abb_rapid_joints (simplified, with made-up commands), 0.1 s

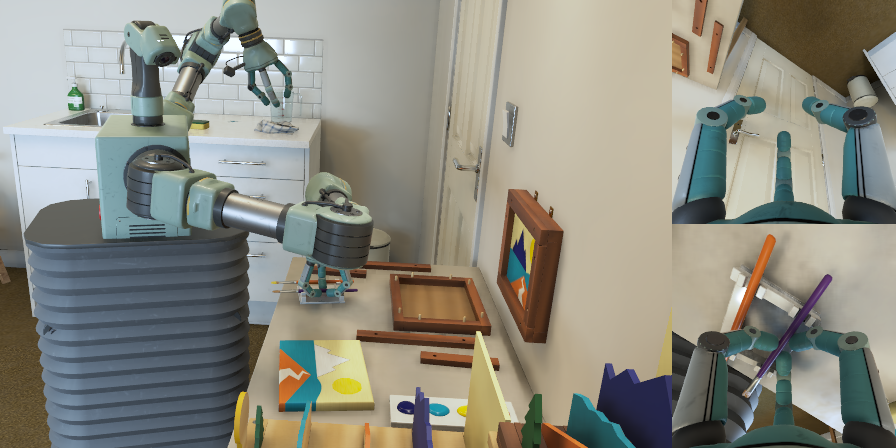R joints 84 40 -90 128 114 -101 -145, 382 -129 16, 1 10 -99, -10 -99 -10, 14, tips 0 -16 132, 13 7 133, -13 7 133. L joints 152 56 -95 121 -109 134 156, 333 281 392, 40 8 -91, -70 67 -24, 47, tips 0 32 147, 27 -16 146, -27 -16 146. Torso joints 266. Base. Camera 96 -1354 593, 23 92 -31, 97 -23 4
T_ROB_R: MoveAbsJ [83.6,40.3,-90.1,128.2,114.2,-100.9,-145.0], v10, fine, tool0;
T_ROB_R: g_MoveTo 13.9;
T_ROB_R: Set_thumb [0.0,-15.6,132.5];
T_ROB_R: Set_index [12.7,7.3,132.7];
T_ROB_R: Set_middle [-12.7,7.2,132.9];
T_ROB_L: MoveAbsJ [152.4,55.5,-95.0,121.2,-108.7,134.3,155.7], v10, fine, tool0;
T_ROB_L: g_MoveTo 47.3;
T_ROB_L: Set_thumb [0.0,31.7,146.6];
T_ROB_L: Set_index [27.3,-15.9,146.5];
T_ROB_L: Set_middle [-27.3,-15.9,146.5];
Set_torso [265.7];
Set_base [0.0,0.0,0.0];

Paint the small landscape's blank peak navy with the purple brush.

T_ROB_R: g_MoveTo 7.4;
T_ROB_R: Set_thumb [0.0,-16.6,132.5];
T_ROB_R: Set_index [8.7,4.3,132.7];
T_ROB_R: Set_middle [-7.7,4.1,132.9];
T_ROB_L: g_MoveTo 47.2;
T_ROB_L: Set_index [27.2,-16.2,147.0];
T_ROB_L: Set_middle [-27.3,-16.2,147.0];
Set_base [0.0,-0.2,0.0];
